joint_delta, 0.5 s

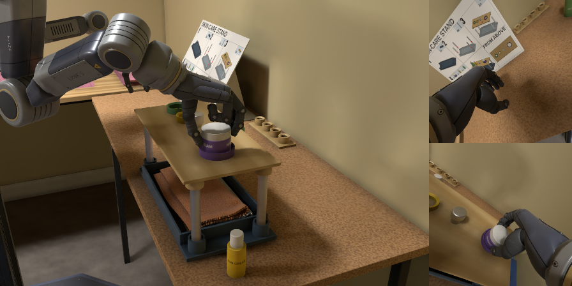R joints 36 -3 18 116 39 -81 -48, 370 -385 209, 21 0 -98, 98 0 21, 49, tips 15 13 125, 24 77 125, 7 78 126, -10 42 56, -22 42 51. L joints 10 -19 9 114 16 -60 -22, 362 261 111, 0 0 -100, -100 1 0, 34, tips 15 -22 125, 21 -71 125, 4 -72 125, -13 -72 122, -28 -74 109. Torso joints 711. Base. Camera 101 -1065 521, 33 85 -41, 93 -37 -1

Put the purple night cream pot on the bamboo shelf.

R511551514523490426525523t500489500i500513500m500513500r500498504l501498503 L500500500500499500501499t500500500i500500501m500499501r500500500l500500500 B500500500
